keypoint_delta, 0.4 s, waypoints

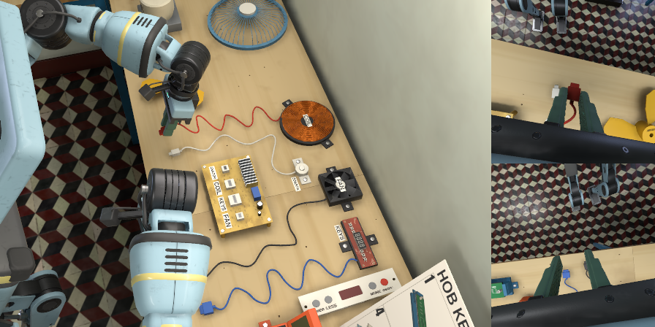R -173 943 444, -28 96 -9, -34 -2 94, 36. L -186 1065 842, -34 94 -8, -26 -1 97, 19. Camera 1139, 0 82 57, 100 0 0

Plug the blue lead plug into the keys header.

R617618492429467485438467488 L493468421609515508599514545
